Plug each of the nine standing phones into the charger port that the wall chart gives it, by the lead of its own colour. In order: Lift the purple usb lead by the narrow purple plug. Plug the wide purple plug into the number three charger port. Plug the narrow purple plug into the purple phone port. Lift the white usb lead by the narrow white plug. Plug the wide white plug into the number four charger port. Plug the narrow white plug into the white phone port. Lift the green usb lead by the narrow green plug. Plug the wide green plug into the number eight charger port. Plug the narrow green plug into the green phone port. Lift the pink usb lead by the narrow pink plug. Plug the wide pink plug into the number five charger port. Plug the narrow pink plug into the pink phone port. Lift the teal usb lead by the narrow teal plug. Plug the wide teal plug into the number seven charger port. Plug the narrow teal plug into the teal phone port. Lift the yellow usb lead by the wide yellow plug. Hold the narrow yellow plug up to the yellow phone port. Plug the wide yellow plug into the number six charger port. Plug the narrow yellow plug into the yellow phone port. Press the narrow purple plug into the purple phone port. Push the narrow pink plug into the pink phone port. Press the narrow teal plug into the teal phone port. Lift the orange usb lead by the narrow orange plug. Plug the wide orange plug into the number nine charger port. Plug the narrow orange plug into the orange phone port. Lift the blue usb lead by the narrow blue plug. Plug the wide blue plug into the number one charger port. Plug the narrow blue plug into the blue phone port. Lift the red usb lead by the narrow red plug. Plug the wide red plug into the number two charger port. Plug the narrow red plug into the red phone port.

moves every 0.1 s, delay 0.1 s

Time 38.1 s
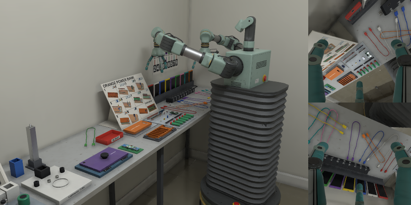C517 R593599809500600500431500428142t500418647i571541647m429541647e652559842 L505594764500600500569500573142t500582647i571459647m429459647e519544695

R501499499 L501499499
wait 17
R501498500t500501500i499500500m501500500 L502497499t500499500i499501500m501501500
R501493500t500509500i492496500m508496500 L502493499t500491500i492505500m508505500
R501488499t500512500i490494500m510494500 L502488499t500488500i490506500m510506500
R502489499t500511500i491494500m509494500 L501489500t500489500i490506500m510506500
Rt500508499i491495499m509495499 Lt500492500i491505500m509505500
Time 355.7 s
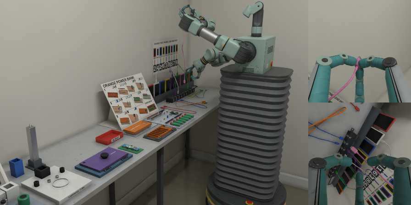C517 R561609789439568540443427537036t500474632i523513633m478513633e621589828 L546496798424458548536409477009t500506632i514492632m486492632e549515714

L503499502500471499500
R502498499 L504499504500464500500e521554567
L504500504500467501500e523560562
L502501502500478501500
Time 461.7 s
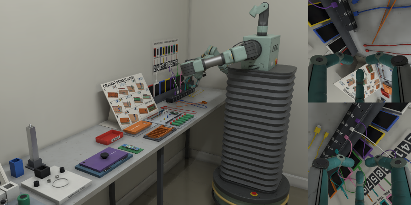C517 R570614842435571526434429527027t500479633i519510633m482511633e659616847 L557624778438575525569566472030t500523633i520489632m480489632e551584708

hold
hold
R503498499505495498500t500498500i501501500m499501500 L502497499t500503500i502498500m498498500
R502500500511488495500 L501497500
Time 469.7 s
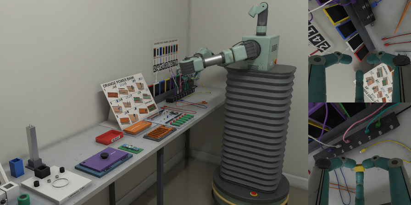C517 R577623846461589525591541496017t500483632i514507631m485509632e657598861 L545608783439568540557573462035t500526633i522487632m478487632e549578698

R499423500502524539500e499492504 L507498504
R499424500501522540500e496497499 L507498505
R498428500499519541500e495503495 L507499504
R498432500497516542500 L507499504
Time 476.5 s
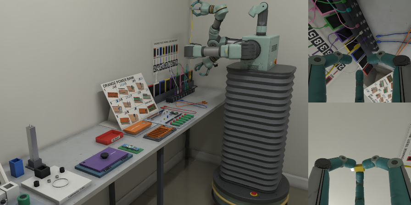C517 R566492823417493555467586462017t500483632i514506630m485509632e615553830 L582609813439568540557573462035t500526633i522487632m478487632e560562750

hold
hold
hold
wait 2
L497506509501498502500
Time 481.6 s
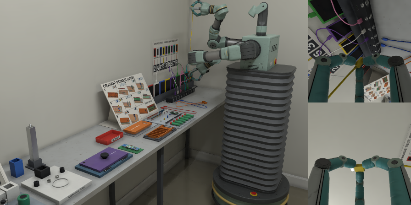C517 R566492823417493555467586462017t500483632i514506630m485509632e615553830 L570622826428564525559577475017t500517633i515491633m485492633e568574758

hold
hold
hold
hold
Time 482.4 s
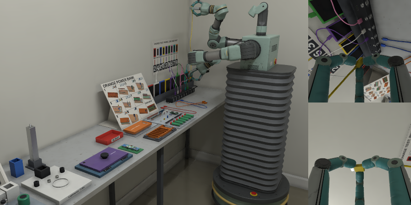C517 R566492823417493555467586462017t500483632i514506630m485509632e615553830 L570622826428564525559577475017t500517633i514492633m486491633e568574758

hold
hold
Lt500496500i496502500m504502500
Lt500495500m504503500
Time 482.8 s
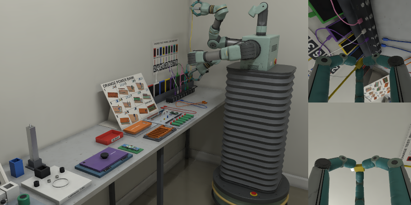C517 R566492823417493555467586462017t500483632i514506630m485509632e615553830 L569622826428564525559577475016t500516633i514492633m486492633e568575758

Li495503500m504503500
Lt500496500i500500499m500500499
Lt500500499i498501499m502500499
Lt500494496i489506492m511505492
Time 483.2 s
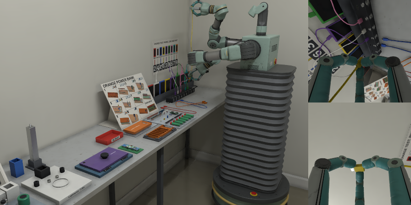C517 R566492823417493555467586462017t500483632i514506630m485509632e615553830 L569622826428564525559577475011t500511633i513493634m487493633e568575758

Lt500489491i480511484m520511484
Lt500484487i476513477m524513477
Lt500485488i477511478m523511479
hold
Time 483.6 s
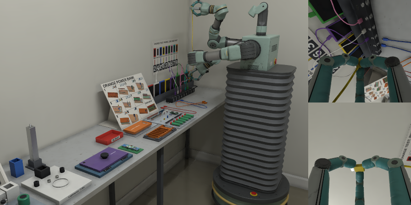C517 R566492823417493555467586462017t500483632i514506630m485509632e615553830 L569622826428564525559577475007t500510631i512495632m488495632e568575758

hold
hold
hold
hold
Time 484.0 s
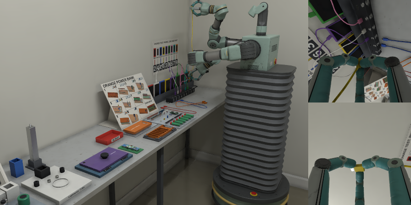C517 R566492823417493555467586462017t500483632i514506630m485509632e615553830 L569622826428564525559577475007t500510631i512495633m488495632e568575758

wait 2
Re505495510
Re510488519
R502498499e516479528
Re521473533
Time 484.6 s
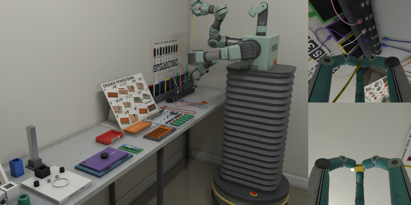C517 R566492823417492555467586462017t500483632i514506630m485509632e618550834 L569622826428564525559577475007t500510631i512495633m488495632e568575758

Re525466534
Re528462533
Re528463529
Re521474520
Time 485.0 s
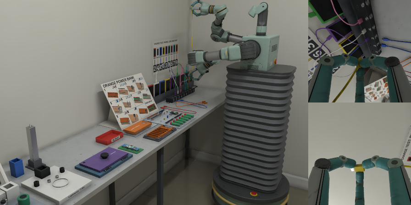C517 R566492823417492555466586462017t500483632i514506630m485509632e626538845 L569622826428564525559577475007t500510631i512495633m488495632e568575758

hold
hold
hold
R504503509494502500500 L492494491497506499500
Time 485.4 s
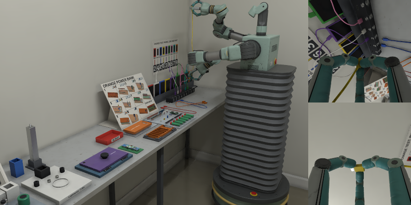C517 R566492823417493555467586462017t500483632i514506630m485509632e629534847 L569622826428564525559577475007t500510631i512495633m488495632e568575758

R509507522488506501500 L481489482493514499500
R514515538479510504500e501520508 L467480469488525499500
R516522547474514506500e513511519 L458473461485533500500
R517529551470516508500e532493533 L454466457485537503500
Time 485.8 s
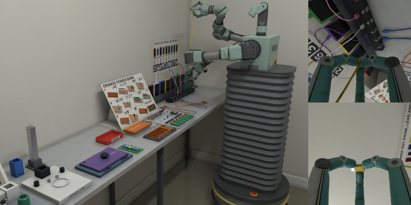C517 R570497835423502563459575448017t500483632i514506630m485509632e630539850 L560617818436569534551571452007t500510631i512495633m488495632e557571742

R518533550470517510500e547473538 L456461459485538506500
R519538546470518513500e553466536 L461456463486539510500
R518543542469518514500e549469528 L465451468486539513500
R515550537469518515500e541476520 L469447471488538517500
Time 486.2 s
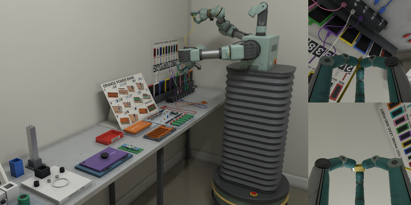C517 R576511852436517575438547437017t500483632i514506630m485509632e648528862 L545603805448570549515564425007t500510631i512495632m488495632e547562713

R512555533470519516500e533481514 L470442474491537521500
R510562529472519516500e523491510 L473436476494535526500t500486489i476511478
R509565526474519517500 L475432478496532530500
R507568521476518518500 L481430481496528534500
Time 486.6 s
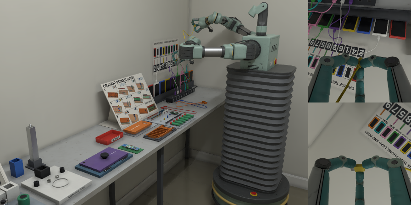C517 R580533864449532580418511443017t500483632i514506630m485509632e658523867 L535582797453561564465554423007t500509631i512495633m488495632e547553691

R506568517478518519500 L485429485496525536500
R504568510479517521500 L492430492495521538500
R503567504480515523500e492535507 L498431497494517540500
R501566496481514524500e489538505 L504433502494512541500
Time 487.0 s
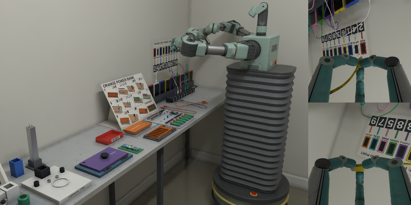C517 R581557868456540580410477463017t500483632i514506630m485509632e657531869 L531557794449542575427525436007t500509631i512495633m488495632e549546682

R499565490481512525500e487543503 L509434506493509542500
R497564484481511525500 L513435510493506543500
R495562480480510525500 L515436513493503543500t500485488i476513478m524513479
R494558477480509525500 L517440515493501543500
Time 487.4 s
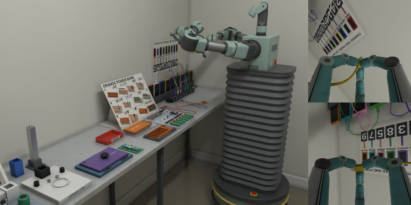C517 R579580864455545577418445484017t500483633i514506630m485509632e653545870 L533534797440519577420480443007t500509631i512495633m488495632e549538686

R494555474480509526500 L518444517492498543500
R493550472479509526500 L520450518490496542500
R493545470479509526500 L522454520489493541500
R492540467479508527500e493555490 L525458522487490540500
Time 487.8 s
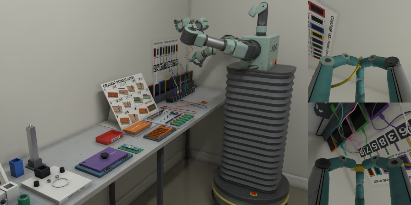C517 R576599854448548571439421509017t500483633i514506630m485509632e648561868 L539515803433495574444437446007t500510632i512495633m489495633e550530696

R491537464479506528500e494557486 L529461525486487539500
R490534460479505529500e496556485 L533465528485484537500
R489531457478503530500e499560480 L536468531484482536500
R488528453478501530500e504568475 L538471533483479534500
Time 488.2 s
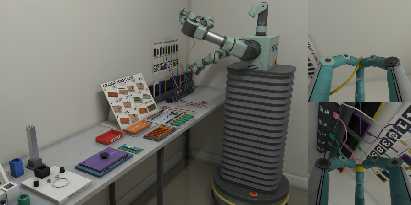C517 R571612841437545563471411534017t500483633i514506630m485509632e647581862 L549502812428475565489412453007t500510631i512495633m489495633e555518715

R487525451478500530500e508571470 L539475534483478532500
R489518457481500526500e509559471 L536480531486480527500
R491512465485499521500t500510494i487494493e508542476 L529486524489483521500
R495505478492499513500t500506495i491497495m510494493e505523486 L518491514494489512500
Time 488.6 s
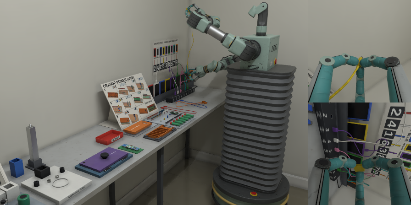C517 R567619826424537554499417556017t500483633i514506630m485509632e649603852 L562494823425460552530409472007t500510631i512495633m489495633e565510735

Rt500498499i500502500m501499498
Rt500492500i508506502m493504500
R500499498t500491500i509507502m492505500 L501499498500500500500
R500499499500500500500t500492501i509507502m492505501 L501499498i476512477m524512477
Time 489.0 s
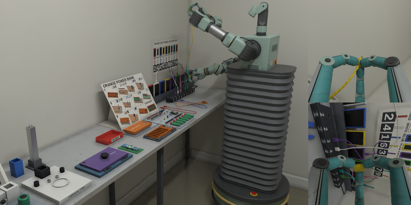C517 R566620823422534552503419558028t500477632i519510632m481511632e650606851 L563493824424457550535410476007t500510631i512495633m489495633e568510739

Rt500497500i504503500m496502500
Ri501501500m499501500
hold
hold
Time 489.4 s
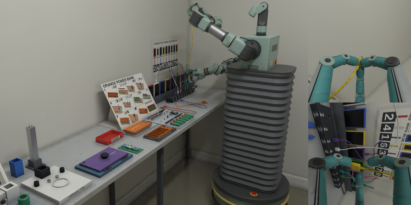C517 R566620823422534552503419558037t500473632i523513632m477513632e650606850 L563493824424457550535410476007t500510631i512495633m489495633e568510738

hold
hold
hold
hold
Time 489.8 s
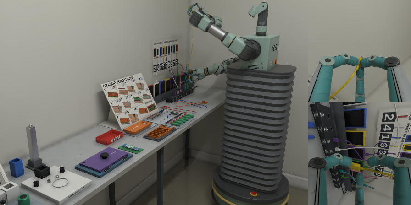C517 R566620823422534552503419558037t500474632i523513632m477513632e650606850 L563493824424457550535409476007t500510631i512495633m489495633e568510738

hold
R500498500
hold
hold
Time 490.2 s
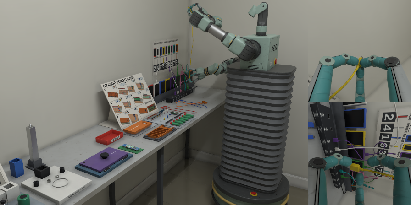C517 R565620823422534552503419558037t500474632i523513632m477513632e650606851 L563493824424457550535409476007t500510631i512495633m489495633e568510738

R501499499
hold
hold
hold
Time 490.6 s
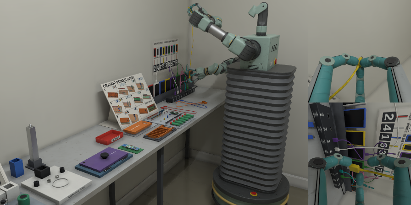C517 R566620823422534552503419558037t500474632i523513632m477513632e650606851 L563493824424457550535409476007t500510631i512495633m489495633e568510738

hold
R501498498
R505498496
R511496492e505510495
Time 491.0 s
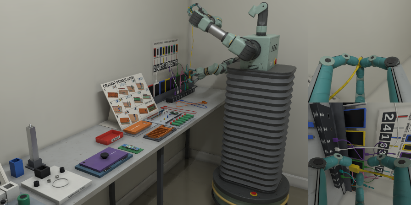C517 R566620823422534552503419558037t500474632i523513632m477513632e650606850 L563493824424457550535409476007t500510631i512495633m489495633e568510738

R519492487501498496500
R525487484503497490500
R523482485506493481500
R518480488508490475500e490506485
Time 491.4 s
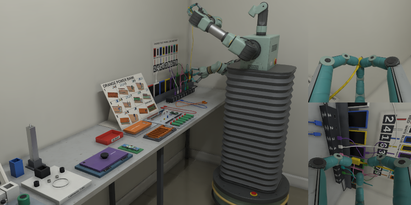C517 R573617818424541550492417556037t500474632i523513632m477513632e652612846 L563493824424457550535410476007t500510631i512495633m489495633e568510738

R512481492508489475500e487502487
R508485494506490479500
R505488495505491483500e488503485
R504489495504492484500e482478505
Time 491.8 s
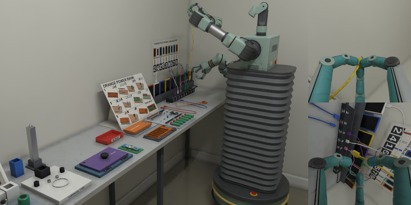C517 R576612816431557545463419547037t500474632i523513632m477513632e648614841 L563493824424458550535409476007t500510631i512495633m489495633e568510738

R504488496504491485500e477450525
R505487498504492485500e477435535
R506491499503494488500e484449524
Re493475510
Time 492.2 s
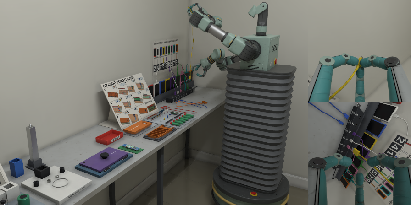C517 R577609815437566541446425538037t500474632i523513632m477513632e640596850 L563493824424457550535409476007t500510631i512495633m489495633e568510738

hold
hold
hold
hold
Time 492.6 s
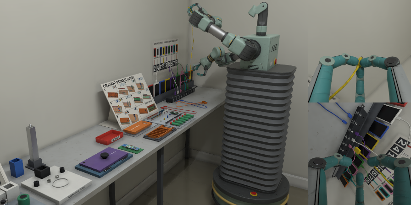C517 R578609815439568541444426538037t500474632i523513632m477513632e640593851 L563493824424457550535410476007t500510631i512495633m489495633e568510739

hold
hold
R502497497
hold
hold
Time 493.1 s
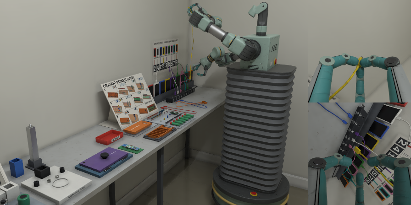C517 R578609815439568541444427538037t500474632i523513632m477513632e640592851 L563493824424458550535409476007t500510631i512495633m489495633e568510739

hold
R497507501500496500500e513534490
R492516504501492500500e524553484
R489524507501490500500e530551490
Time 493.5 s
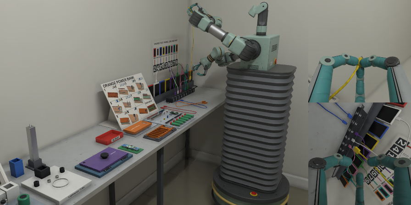C517 R577610815438568539443427536037t500474632i523513632m477513632e643601849 L563493824424457550535409476007t500510631i512495633m489495633e568510738

R488523508502489502500
R487522508503488503500
R487521507503488503500
R491514505
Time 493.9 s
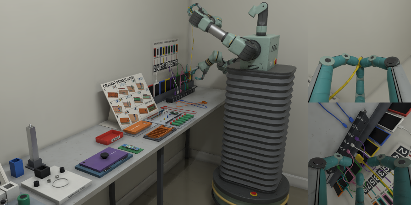C517 R572619818433566532439425527037t500474632i523513632m477513632e651607851 L563493824424457550535409476007t500510631i512495633m489495633e568510738

R496507502501496501500
hold
hold
hold
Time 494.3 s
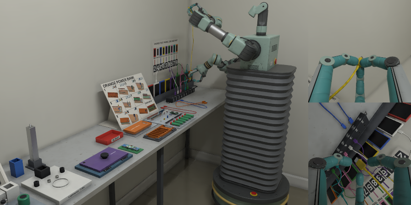C517 R570622819430565529439424523037t500474632i523513632m477513632e653607852 L563493824424457550535409476007t500510631i512495633m489495633e568510738

hold
R501498499
hold
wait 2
R499499498499506499500t500503500i498498500m502498500
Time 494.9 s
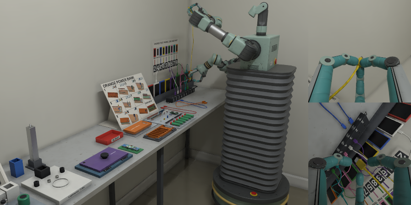C517 R570622819430565529439424523037t500474632i523513632m477513632e653607852 L563493824424457550535409476007t500510631i512495633m489495633e568510738

R497499497498512498500t500503499i497498499m503498499
R496499497498512497500t500504500i498498500m502498500
Rt500504500i496498500m504498500
R500498499m504498501
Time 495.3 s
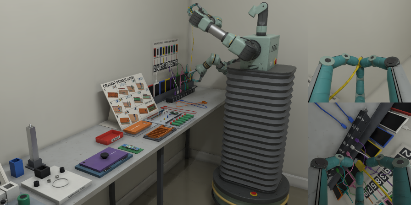C517 R569622819436568536440427532030t500478632i520511632m480511632e649609847 L563493824424458550535409476007t500510631i512495633m489495633e568510738

Rt500503500i496498500
Rt500500499i498499499m502499499
Rt500504497i493496496m507496495
Rt500499500i499499500m502499499
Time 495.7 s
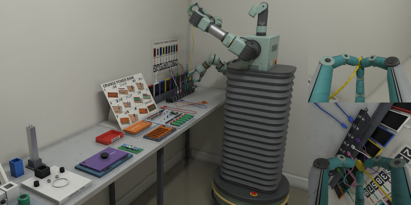C517 R569622819436568536440427532022t500480631i516509631m484509631e649609847 L563493824424457550535409476007t500510631i512495633m489495633e568510738

Rt500503499i495497497m506497497
Rt500506498i491496495m509495495
Rt500508496i489494493m511494493
Rt500499502i502502502m498502502
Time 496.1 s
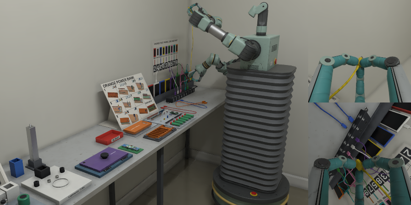C517 R569622819436568536440427532013t500486629i514506630m487505630e649609847 L563493824424457550535409476007t500510631i512495633m489495633e568510738

Rt500495504i503504503m497505503
Rt500494505i503505504m496506504
Rt500498501i502504502
Ri500501500m499501500
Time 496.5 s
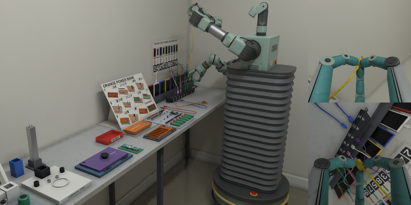C517 R569622819436568536440427532023t500481633i517510634m483510634e649609847 L563493824424457550535409476007t500510631i512495633m489495633e568510738

Rm500499499
Ri499499499
R501499500
R500499500i500499500m501499500
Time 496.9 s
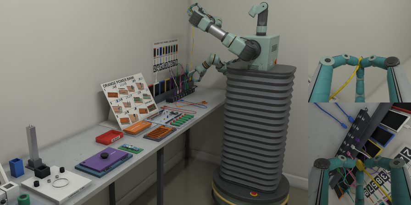C517 R569622819436568536440427532022t500481632i516510633m483510633e649609847 L563493824424457550535409476007t500510631i512495633m489495633e568510738

hold
hold
hold
hold
R500499500
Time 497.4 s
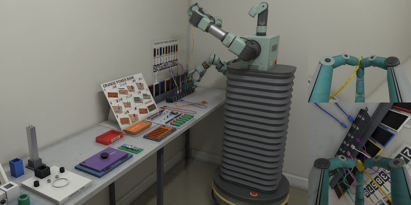C517 R569622819436568536440427532021t500481632i516509633m484509633e649609847 L563493824424457550535409476007t500510631i512495633m489495633e568510738

hold
hold
hold
Rt500504501i496498500m504498500
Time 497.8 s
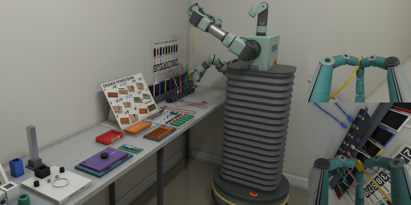C517 R569623819436568536440427532021t500481632i516509633m484509633e649609847 L563493824424457550535409476007t500510631i512495633m489495633e568510738

Rm505497500
Rt500504500i495497500
Rt500505499i500500499m500500499
Rt500505500
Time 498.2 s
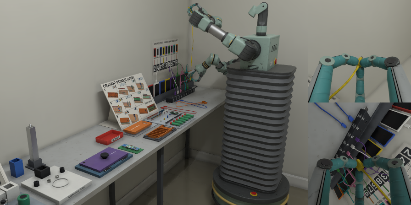C517 R569623819436568536440427532015t500485633i515508634m486507634e649609847 L563493824424457550535409476007t500510631i512495633m489495633e568510738

hold
Rt500499500i497499499m503500499
Rt500505495i489494493m511494493
Rt500511490i481489485m519489485
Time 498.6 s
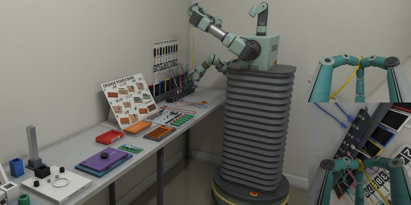C517 R569623819436568536440427532014t500489633i515508633m486508633e649609847 L563493824424457550535409476007t500510631i512495633m489495633e568510738

Rt500516487i476487479m524487479
Rt500514489m523489480
hold
Ri477489480
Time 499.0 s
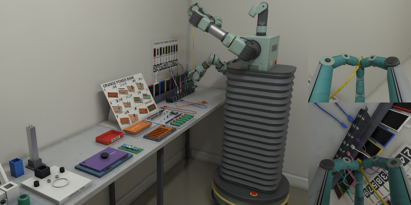C517 R569623819436568536440427532010t500490631i514506632m487506632e649609847 L563493824424457550535409476007t500510631i512495633m489495633e568510738

hold
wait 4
L493505490503503494500
L484512480506505487500
L473522468511508476500e474521467
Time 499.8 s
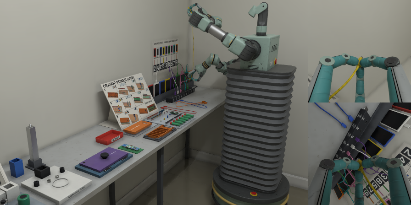C517 R569623819436568536440427532010t500490631i514506632m487506632e649609847 L561495822423461551529408473007t500510631i512495633m489495633e565512736

R501499500 L467530461516510469500e471528461
R502501505498501498500 L465535461519510464500
R505504512497501496500 L467538466520508462500
R507508521495502493500 L471539473521506461500
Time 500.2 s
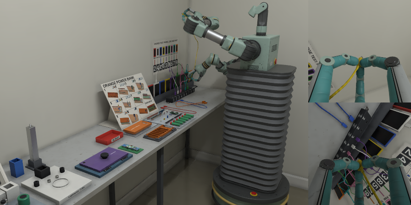C517 R569623821438570535439428534010t500490631i514506632m487506632e650609848 L549508809418483554487413453007t500510631i512495633m489495633e555522722

R508511528495502491500 L474540479522503461500t500485488m524513476
R509514533494503489500 L478540484522501462500e488529481
R509515535493503489500 L480540488522498462500e490527485
R508517536493504489500 L482540491522496462500
